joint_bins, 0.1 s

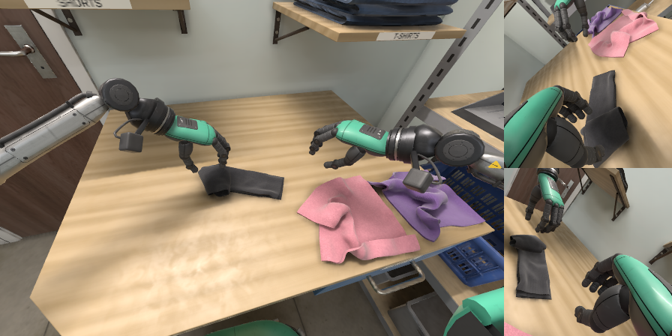R joints 129 107 -124 132 -83 29 160, 456 -262 923, 35 26 -90, 72 54 44, 30, tips 15 24 124, 21 70 125, 4 69 125, -13 71 122, -28 72 109. L joints 77 37 -64 97 94 -66 -34, 509 7 888, 2 -9 -100, -7 99 -10, 51, tips 15 -14 124, 21 -80 125, 4 -80 125, -13 -81 122, -28 -82 109. Torso joints 188. Base. Head -12 36. Camera 169 -18 1232, 66 -17 -73, -20 -98 4

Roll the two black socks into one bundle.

128 128 128 128 128 128 128 81 128 128 128 128 128 128 128 128 128 128 128 128 128 128 128 116 135 136 132 136 141 118 140 128 128 128 128 128 128 128 127 128 128 128 128 128 127 128 128 128 128 128 128 128
